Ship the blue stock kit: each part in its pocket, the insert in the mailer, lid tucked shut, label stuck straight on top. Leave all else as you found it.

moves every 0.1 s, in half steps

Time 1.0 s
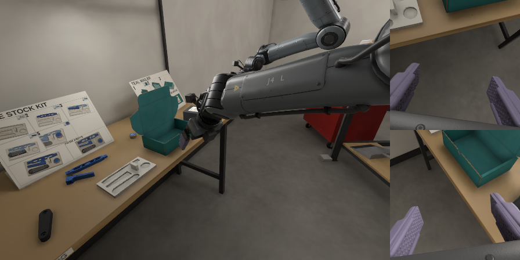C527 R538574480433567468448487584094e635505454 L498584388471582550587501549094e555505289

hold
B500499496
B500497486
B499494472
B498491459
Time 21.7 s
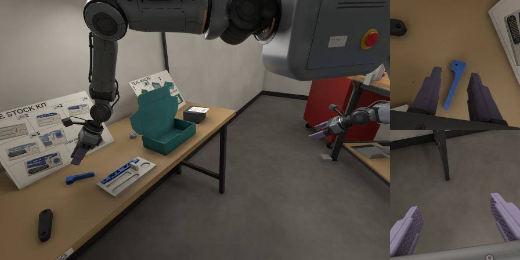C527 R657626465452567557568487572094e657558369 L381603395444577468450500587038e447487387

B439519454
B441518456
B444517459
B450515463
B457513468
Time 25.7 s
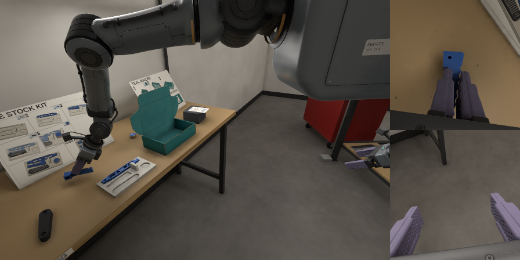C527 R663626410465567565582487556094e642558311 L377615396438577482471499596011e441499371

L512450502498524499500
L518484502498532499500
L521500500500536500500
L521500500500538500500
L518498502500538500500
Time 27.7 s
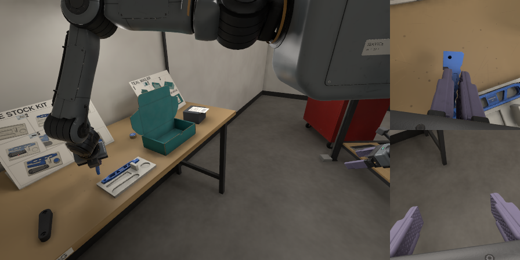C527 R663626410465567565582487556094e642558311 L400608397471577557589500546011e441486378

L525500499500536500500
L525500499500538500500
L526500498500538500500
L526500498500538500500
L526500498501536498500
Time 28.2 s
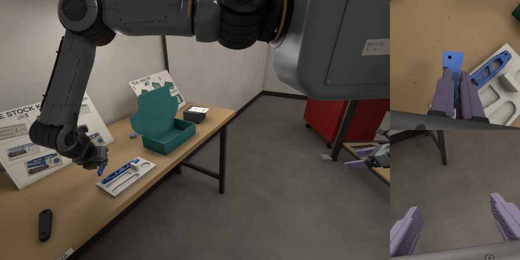C527 R663626410465567565582487556094e642558311 L407608397493577563599500511011e441490374

L524498497501536498500
L525498495500538500500
L526500496500538500500
L526500496500538500500
L525500495500536500500
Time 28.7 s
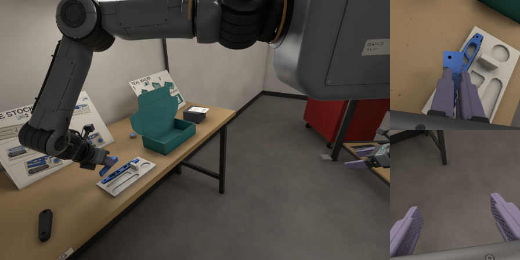C527 R663626410465567565582487556094e642558311 L415608396516577562597500475011e440493371

L525500495500536500500
L525500495500538500500
L523498493500538500500
L523502493501536498500
L521514494501532498500
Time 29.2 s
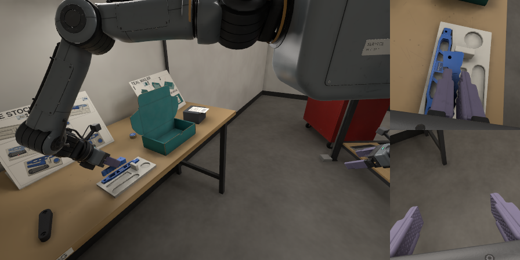C527 R663626410465567565582487556094e642558311 L421608394537577553582500443011e440495370

L518528495500526500500
L511534497500516500500
L504534499
L500520500
L498506499
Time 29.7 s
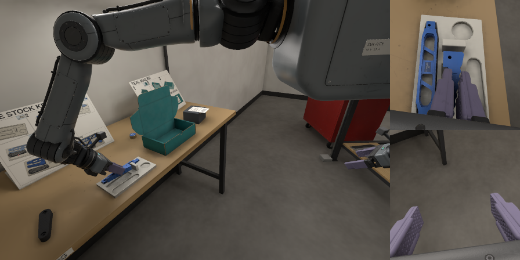C527 R663626410465567565582487556094e642558311 L424616393544576548574500432011e441501365

hold
hold
L497510495
L493518489
L494520492
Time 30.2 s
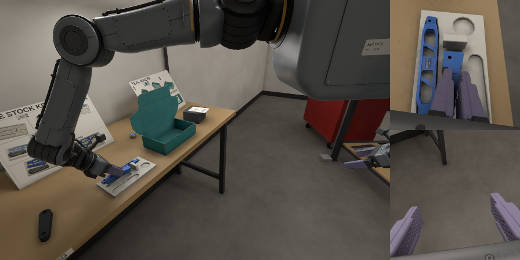C527 R663626410465567565582487556094e642558311 L423618392544576548574500433011e441503363

L497518495
L498514499499500502500
L498512499
hold
L500502500
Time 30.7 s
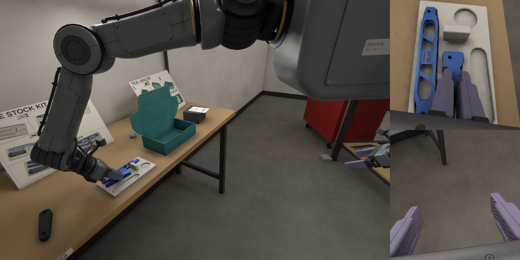C527 R663626410465567565582487556094e642558311 L423622392543577547574500432011e441506361

hold
hold
L500500500500500500510
L500500500500500500507
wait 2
L500496500
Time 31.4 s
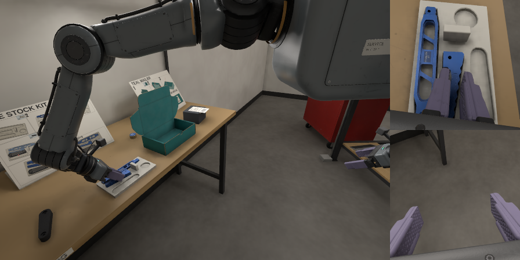C527 R663626410465567565582487556094e642558311 L423622392543577547574500433018e441506361

L500482500
L498466499
L492446493500494500500
L484434485500486500500
L472452475497478501500
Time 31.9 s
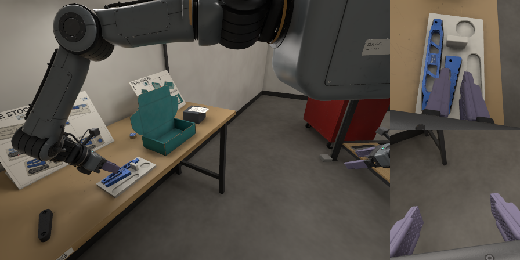C527 R663626410465567565582487556094e642558311 L420609389539577550579500438018e440498366

L465480464497468501536
L461494458497464501500
L459496458497464501500
L458494460497464501500
L458494460496464501500
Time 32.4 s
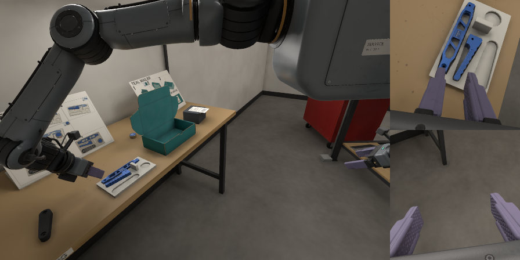C527 R663626410465567565582487557094e642558311 L409607378520580557595499468035e440499363

L459496458496464501500
L459496456495464503500
L459496458497464501500
L459494458497466501500
L459494456496466501500
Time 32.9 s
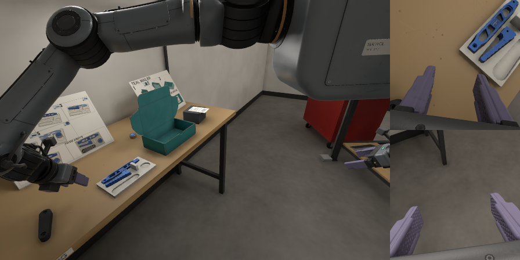C527 R663626410465567565582487556094e642558311 L397605366499582557600500501054e441500360

L459494458496464501500
L459496456496464501500
L459496456496464499500
L460496454496464499500
L459494456496464501500
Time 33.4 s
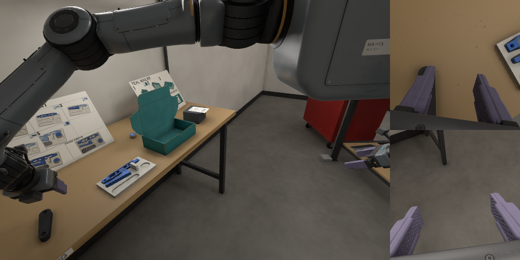C527 R663626410465567565582487556094e642558311 L386604354481584551593499536054e441500357

L461494458496466501500
L466496462496470499500
L476498470496478499500
L484498483498486499500
L492498491
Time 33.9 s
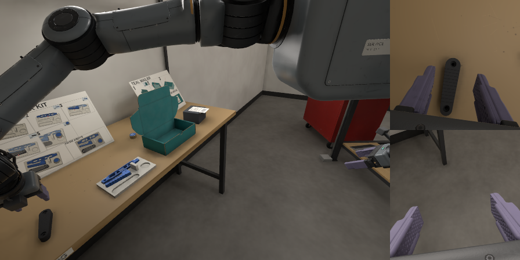C527 R663626410465567565582487556094e642558311 L379603346472586543584500555054e441500356

L499500497500498500500
L500500500
hold
hold
hold
L501514498
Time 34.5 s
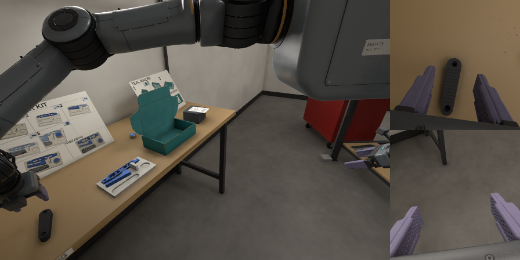C527 R663626410465567565582487556094e642558311 L379603346472586543583500555054e441500356

L501530498
L503548497
L503560499e511542472
L503562499
L502554501
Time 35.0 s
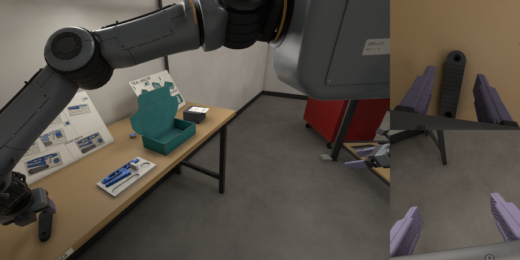C527 R663626410465567565582487556094e642558311 L379618345472586543583499555054e444509349

L501540498
L500528500
L500514500
L498504499
hold
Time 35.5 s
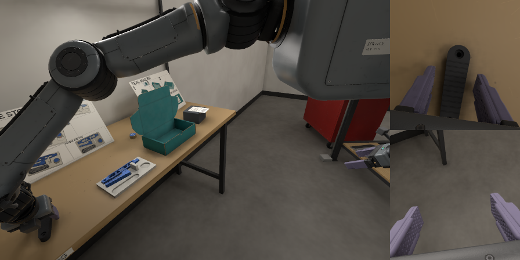C527 R663626410465567565582487556094e642558311 L379623345472586543583500555054e446515346

L500500500500500500460
L500500500500500500460
L500500500500500500460
hold
L500500500500500500460
L500500500500500500462
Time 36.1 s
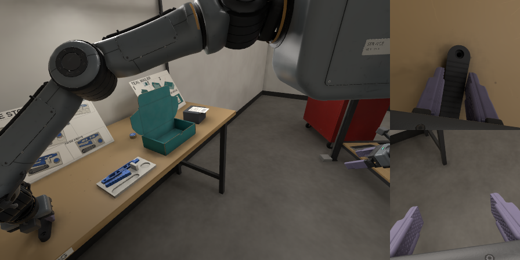C527 R663626410465567565582487556094e642558311 L379623345472586543583500555029e446515346

hold
hold
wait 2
L500482500
L500462500
L503440505500496500500
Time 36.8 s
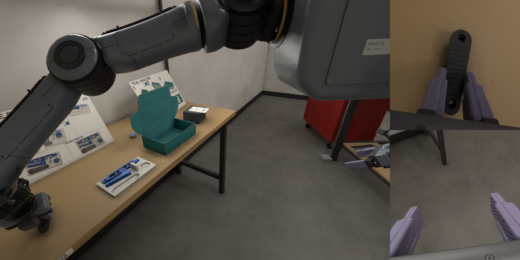C527 R663626410465567565582487556094e642558311 L379619345472586543583500555025e444511348

L508428509500488500500
L514450517500478500500
L524482524500470500500
L530498524500464500500
L530500524500464500500
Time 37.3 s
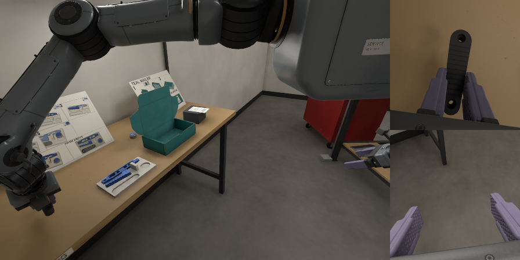C527 R663626410465567566582487556094e642558311 L384608350462585535568500573025e440495366

L528500525501464498500e503458545
L528500525501464498500e506456542
L528500523498464499500e505460537
L530500524498464499500
L530500524500464500500
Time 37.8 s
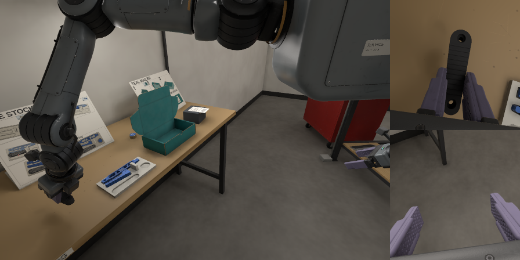C527 R663626410465567565582487556094e642558311 L392608356453586520539500592025e441484377

L530500524500464500500
L530500524500464500500
L530500526500464500500
L530500524500464500500
L531500522498464499500
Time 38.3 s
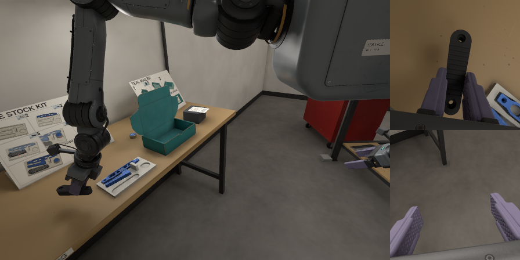C527 R663626410465567565582487556094e642558311 L401608363448586503505500600025e444475383

L530500524498464499500
L532502525500464500500
L533500523500464500500
L533500523500464500500
L532500525500464500500
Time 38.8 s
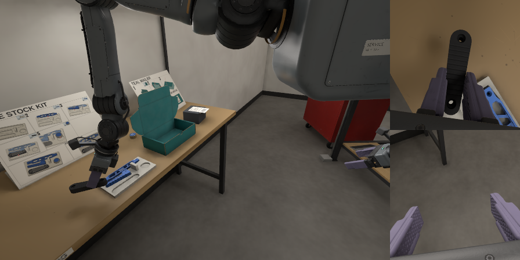C527 R663626410465567565582487556094e642558311 L410609370451586485471500596025e445472383

L533500523498464499500
L533500523498464499500
L533500523500464500500
L533500523500464500500
L535502523500464500500e494528494
